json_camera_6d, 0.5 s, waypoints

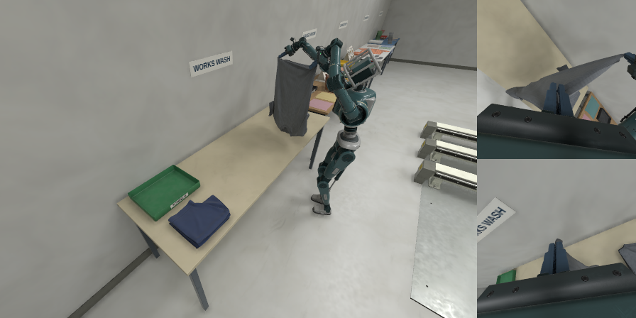R 370 -908 1761, -73 22 65, 62 -18 76, 2. L 534 -679 1463, -49 31 81, 15 -89 43, 4. Base. Camera 1110, -2 -78 -62
{"right": {"position": [0.370, -0.908, 1.761], "rotation": [-0.282, -0.959, 0.004, 0.621, -0.180, 0.763], "gripper": 0.002}, "left": {"position": [0.534, -0.679, 1.463], "rotation": [-0.858, -0.339, -0.387, 0.155, -0.887, 0.434], "gripper": 0.004}, "base": [0.000, 0.000, 0.000]}

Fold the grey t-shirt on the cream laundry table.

{"right": {"position": [0.370, -0.908, 1.761], "rotation": [-0.282, -0.959, 0.003, 0.620, -0.180, 0.764], "gripper": 0.001}, "left": {"position": [0.535, -0.679, 1.464], "rotation": [-0.860, -0.339, -0.382, 0.153, -0.885, 0.441], "gripper": 0.006}, "base": [-0.017, -0.078, 0.126]}
